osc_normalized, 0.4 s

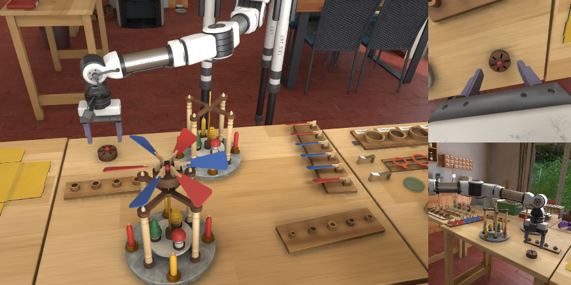R 741 -444 70, 0 -1 -100, 19 -98 1, 74. Base. Camera 1594 -136 703, -80 2 -59, -1 100 5

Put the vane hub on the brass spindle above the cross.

[-0.010, 0.000, -0.074, 0.000, 0.000, 0.000, -0.35, 0.000, 0.000, 0.000]
